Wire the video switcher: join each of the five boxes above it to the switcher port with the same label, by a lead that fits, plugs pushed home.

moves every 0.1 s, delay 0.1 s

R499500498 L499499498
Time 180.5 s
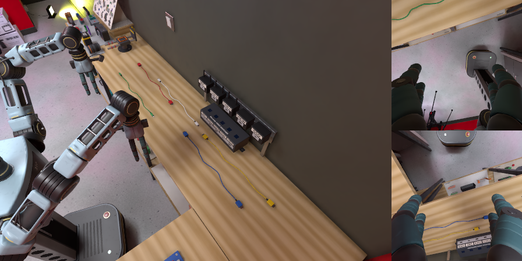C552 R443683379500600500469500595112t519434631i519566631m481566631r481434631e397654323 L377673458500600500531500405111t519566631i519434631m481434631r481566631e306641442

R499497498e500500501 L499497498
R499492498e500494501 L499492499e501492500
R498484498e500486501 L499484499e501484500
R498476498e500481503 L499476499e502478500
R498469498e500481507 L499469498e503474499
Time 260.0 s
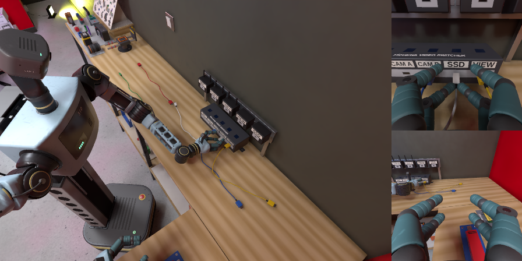C552 R457694286586521547548500412044t519470631i519530631m481529631r481470631e364621263 L527737425579521558559500419043t519530631i519470631m481490630r481509630e428706443

hold
L499499500t500495500i500505500m500498501r500502501
L499498500
Lt500495500i500505500
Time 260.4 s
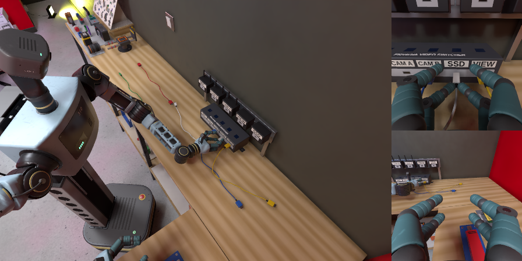C552 R457694286586521547548500412044t519470631i519530631m481529631r481470631e364621263 L526737425579521558559500419039t519527631i519472631m481489631r481510631e428706443

Lt500495500i500505500
Lt500496500i500505500
Li500504500m500491500r500510500
L501499503
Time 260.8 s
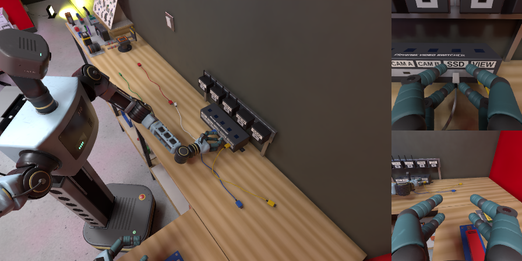C552 R457694286586521547548500412044t519470631i519530631m481529631r481470631e364621263 L526737425579521558559500419028t519521631i519477631m481488631r481511631e428706443

L504499505
L506499506
L506499506
hold
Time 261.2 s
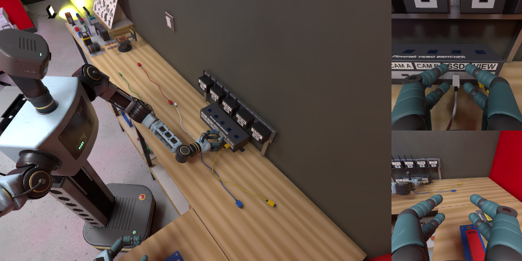C552 R457694286586521547548500412044t519470631i519530631m481529631r481470631e364621263 L528737426579521558559500419025t519521631i519479631m481480631r481520631e429705443

hold
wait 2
L501500502t500495500i500510500m500505500r500495500
L502501503
Lt500495500i500505500m500505500r500495500
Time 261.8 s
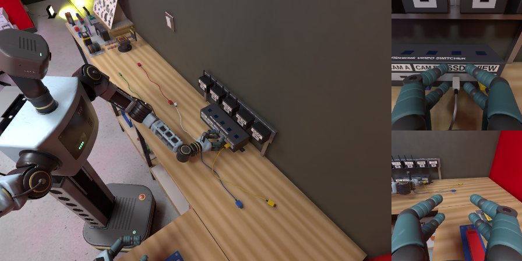C552 R457694286586521547548500412044t519470631i519530631m481529631r481470631e364621263 L529737427579521558559500419019t519518631i519483631m481482631r481518631e429705443

Lt500495500i500504500m500505500r500495500
Lt500495500m500505500r500495500
Lt500490496i500517493m500516493r500484493
Lt500479488i500534478m500534479r500467479
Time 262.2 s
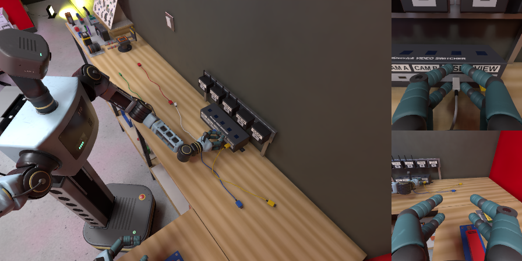C552 R457694286586521547548500412044t519470631i519530631m481529631r481470631e364621263 L530737427579521558559500419009t519513631i519488631m481486632r481514631e429705443

Lt500474482i500539468m500542467r500459467
L499499501t500482488i500528478m500536474r500465475
Lt500503501i500504499m500532479r500469480
Lt500522503i500482503
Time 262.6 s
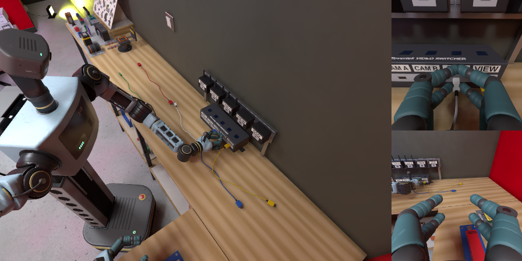C552 R457694286586521547548500412044t519470631i519530631m481529631r481470631e364621263 L530737427579521558559500419000t519508628i519497627m481488630r481511630e429704443

Lr500469479
Li500482503
Li500485501
hold
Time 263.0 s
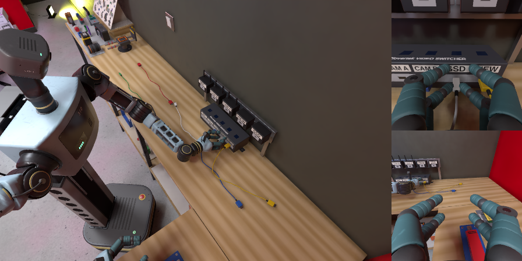C552 R457694286586521547548500412044t519470631i519530631m481529631r481470631e364621263 L530737427579521558559500419033t519528631i519479631m481488630r481511630e429704443

hold
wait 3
L498499500
L497499499
hold
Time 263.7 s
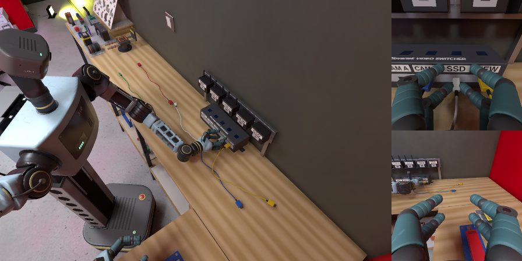C552 R457694286586521547548500412044t519470631i519530631m481529631r481470631e364621263 L530737427579521558559500419040t519529631i519472631m481488630r481511630e429705443

L496500499
hold
hold
L496499498
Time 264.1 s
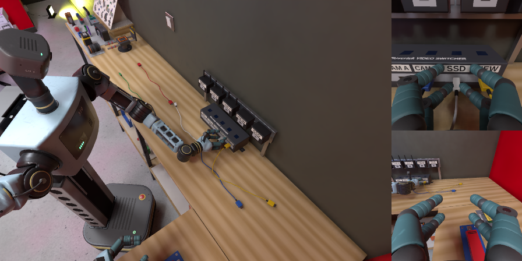C552 R458694287586521547548500412044t519470631i519530631m481529631r481470631e364621263 L529737427579520558559500419040t519529631i519472631m481488630r481511630e429705443

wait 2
L497498499
hold
L497497499
L497497499
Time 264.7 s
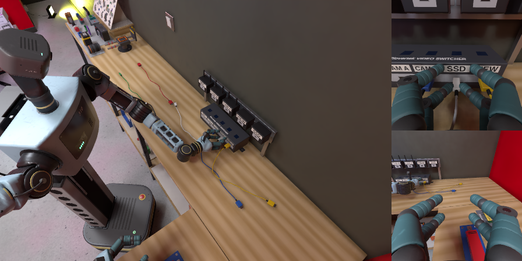C552 R458694287586521547548500412044t519470631i519530631m481529631r481470631e364621263 L529737427579520558559500419040t519529631i519472631m481488630r481511630e429705443

hold
hold
hold
L496499498
L494499497
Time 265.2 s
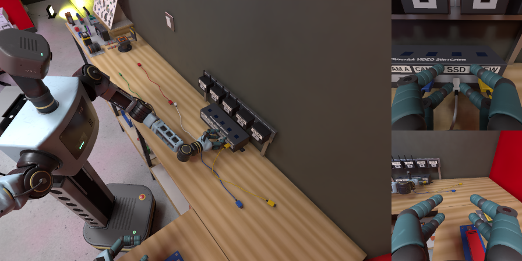C552 R458694287586521547548500412044t519470631i519530631m481529631r481470631e364621263 L529737427579521558559500419040t519529631i519472631m481488630r481511630e429705443

L492499496
L491499495
L490499494
L490499493
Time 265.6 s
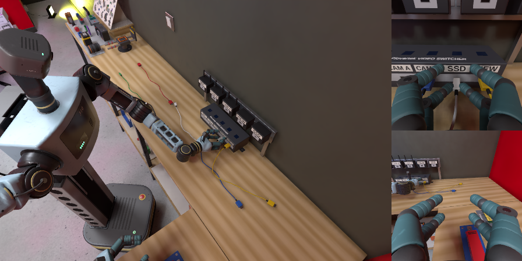C552 R458694287586521547548500412044t519470631i519530631m481529631r481470631e364621263 L528737426579521558559500419040t519529631i519472631m481488630r481511630e428705443

hold
hold
hold
hold
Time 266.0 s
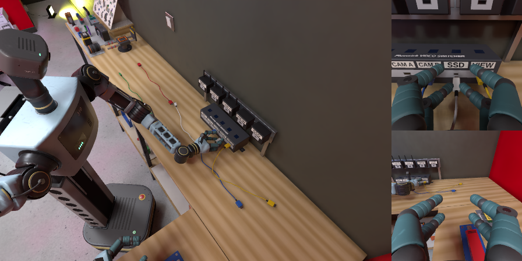C552 R457694286586521547548500412044t519470631i519530631m481529631r481470631e364621263 L527737425579521558559500419040t519529631i519472631m481488630r481511630e428706443

hold
hold
L499499502499500501500
L501499503498500502500
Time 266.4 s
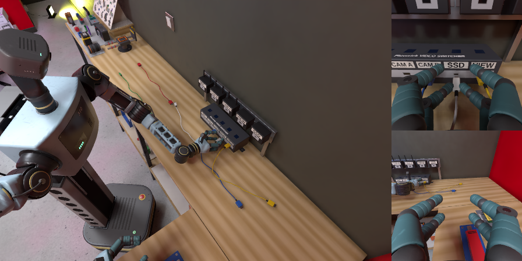C552 R457694286586521547548500412044t519470631i519530631m481529631r481470631e364621263 L527737425579521558559500419040t519529631i519472631m481488630r481511630e428706443

L502499504497500503500
L503499504497500503500
L503499505498500503500
L503499505
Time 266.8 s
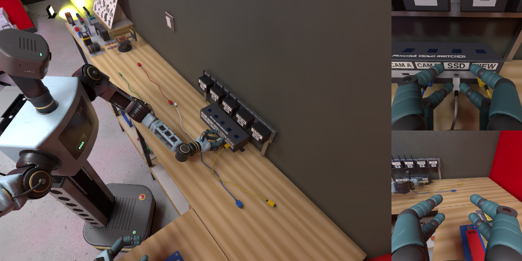C552 R457694286586521547548500412044t519470631i519530631m481529631r481470631e364621263 L528737426578526557559500419040t519529631i519472631m481488630r481511630e428705444

L504499505
L504500505
L505500505
L506500506
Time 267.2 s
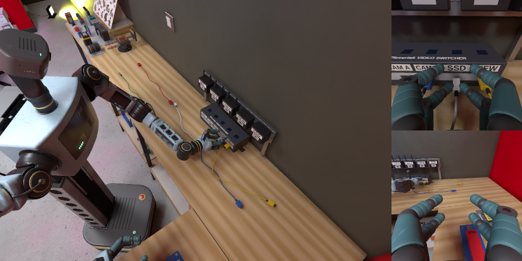C552 R457694286586521547548500412044t519470631i519530631m481529631r481470631e364621263 L529737427578527557559500419040t519529631i519472631m481488630r481511630e429705444

L507500507
L507501508
L508501508
L507501507
